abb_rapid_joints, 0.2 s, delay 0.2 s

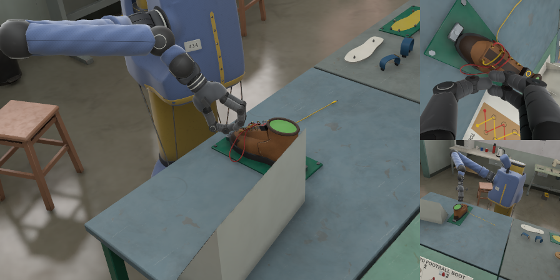R joints 136 58 -122 128 -48 5 113, 709 -193 912, 45 41 -79, 47 64 60, 0, tips 0 -7 158, 15 6 160, -15 6 159. Torso joints 405. Base. Camera 1942 -880 1911, -73 35 -59, 49 87 -9
MoveAbsJ [135.9,57.8,-121.6,128.3,-48.4,5.4,112.8], vmax, fine, tool0;
g_MoveTo 0.0;
Set_thumb [0.0,-7.4,158.3];
Set_index [15.2,6.3,159.8];
Set_middle [-15.2,6.0,159.4];
Set_torso [405.5];
Set_base [0.0,0.0,0.0];

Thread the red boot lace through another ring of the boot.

MoveAbsJ [135.7,57.2,-121.2,128.5,-48.4,5.2,113.6], vmax, fine, tool0;
Set_thumb [0.0,-6.9,158.2];
Set_index [15.2,5.5,159.4];
Set_middle [-15.2,5.7,159.0];
Set_base [0.0,0.1,0.0];
